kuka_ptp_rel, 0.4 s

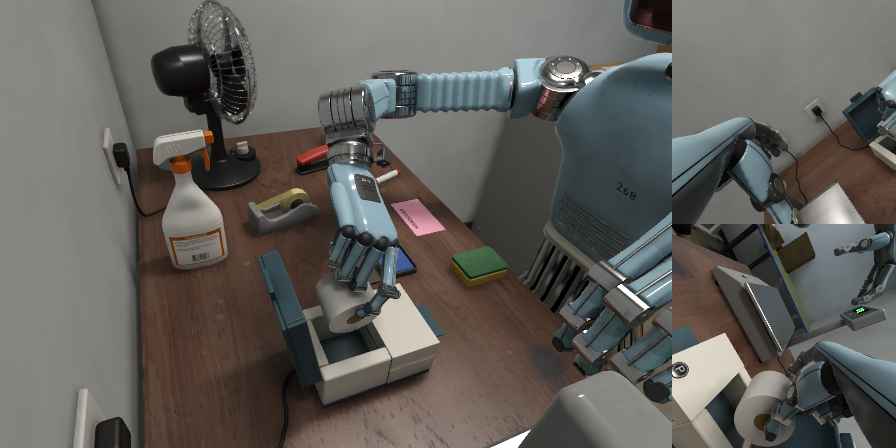R joints 84 48 -49 87 100 -56 -55, 640 41 165, 41 2 -91, -5 100 0, 31, tips 17 52 128, 16 128 128, 7 70 68, -10 64 58, -22 63 51. L joints 65 86 1 116 79 -98 41, 531 293 353, 0 0 -100, -100 0 0, 108, tips 16 -23 126, 25 -155 127, 6 -155 127, -11 -156 122, -28 -156 103. Torso joints 230. Camera 815 378 572, -32 -72 -62, -93 37 5

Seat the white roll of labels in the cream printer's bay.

R: PTP_REL {A1 -0.12, A2 -1.12, A3 -0.79, A4 0.51, A5 -1.96, A6 1.35, A7 1.73}
R: GRIP(16.1)
